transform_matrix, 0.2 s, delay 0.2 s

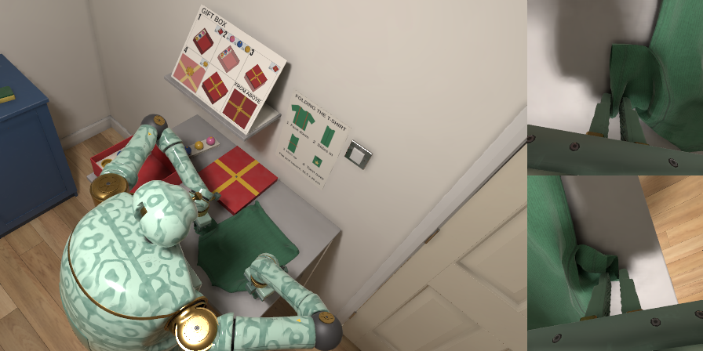R 387 -163 796, 1 1 -100, -2 -100 -1, 13. L 361 171 795, 0 0 -100, -9 -100 0, 14. Base. Camera -83 -467 2097, 49 42 -77, 78 -61 16
right matrix: 1.000 -0.023 0.006 0.387 -0.023 -1.000 0.009 -0.163 0.006 -0.010 -1.000 0.796; gripper: 0.013
left matrix: 0.996 -0.092 -0.005 0.361 -0.092 -0.996 -0.004 0.171 -0.004 0.004 -1.000 0.795; gripper: 0.014
base: 0.000 0.000 0.000

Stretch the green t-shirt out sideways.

right matrix: 1.000 -0.024 -0.002 0.387 -0.024 -1.000 0.003 -0.164 -0.002 -0.002 -1.000 0.793; gripper: 0.008
left matrix: 0.996 -0.092 -0.006 0.361 -0.092 -0.996 0.004 0.172 -0.006 -0.004 -1.000 0.792; gripper: 0.009
